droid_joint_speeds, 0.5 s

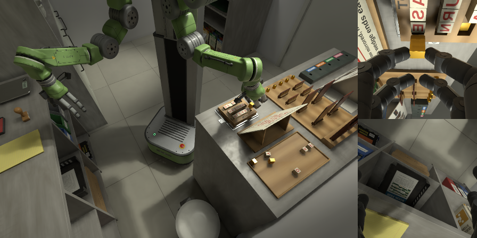R joints 7 -6 58 64 111 158 14, 503 -251 119, 0 0 -100, 0 100 0, 126, tips 18 -74 147, 18 74 147, -18 74 147, -18 -74 147. L joints 66 -57 76 87 16 -123 27, 89 491 93, -38 26 -89, -55 -83 -1, 15, tips 19 15 147, 18 -16 147, -18 -11 145, -18 10 145. Torso joints 724. Base. Camera 750 458 736, -52 -30 -80, -45 89 -4

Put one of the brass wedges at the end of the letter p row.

[0.00, 0.00, 0.00, 0.00, 0.00, 0.00, 0.00, 0.00, 0.000, 0.000, 0.000, 0.000, 0.000, 0.000, 0.000, 0.000, 0.000, 0.000, 0.000, 0.000, 0.00, 0.04, -0.08, -0.04, -0.06, 0.11, -0.03, 1.00, 0.000, 0.000, 0.000, 0.000, 0.000, 0.000, 0.000, 0.000, 0.000, 0.000, 0.000, 0.000, 0.000, 0.000, 0.000, 0.000]
